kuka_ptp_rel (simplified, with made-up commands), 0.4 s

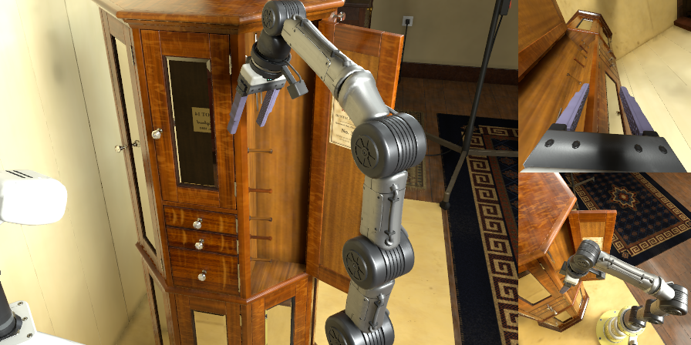R joints 2 -6 0 79 6 85 -5, 352 12 1279, 37 9 -92, -8 99 7, 58. Camera -443 463 1725, 73 -44 -52, -52 -85 -1

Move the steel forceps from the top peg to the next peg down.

PTP_REL {A1 17.37, A2 -2.67, A3 0.07, A4 0.91, A5 15.91, A6 -8.17, A7 -20.15}
